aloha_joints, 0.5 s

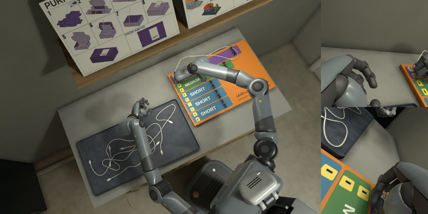R joints 73 71 -86 70 141 -41 -67, 679 -345 24, 15 6 -99, 57 81 14, 0, tips 13 47 106, 24 43 105, 6 45 64, -14 43 57. L joints 63 15 -30 58 77 -65 30, 694 -88 116, -41 -65 -64, -90 39 17, 9, tips 17 -29 108, 26 -65 109, 6 -44 75, -13 -40 67. Torso joints 587. Base. Camera 325 154 1508, 22 -19 -96, -78 -62 -5
[1.096, 0.265, -0.531, 1.019, 1.344, -1.132, 0.522, 0.09, 0.017, -0.029, 0.108, 0.026, -0.065, 0.109, 0.006, -0.044, 0.075, -0.013, -0.040, 0.067, 1.277, 1.240, -1.509, 1.220, 2.468, -0.722, -1.175, 0.00, 0.013, 0.047, 0.106, 0.024, 0.043, 0.105, 0.006, 0.045, 0.064, -0.014, 0.043, 0.057, 0.587, 0.000, 0.000, 0.000]

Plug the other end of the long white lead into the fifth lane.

[1.095, 0.266, -0.531, 1.022, 1.343, -1.132, 0.523, 0.10, 0.017, -0.029, 0.108, 0.026, -0.066, 0.109, 0.006, -0.044, 0.075, -0.013, -0.040, 0.066, 1.293, 1.256, -1.504, 1.233, 2.458, -0.733, -1.159, 0.00, 0.018, 0.052, 0.103, 0.024, 0.039, 0.103, 0.006, 0.045, 0.064, -0.013, 0.043, 0.057, 0.587, 0.000, 0.000, 0.000]
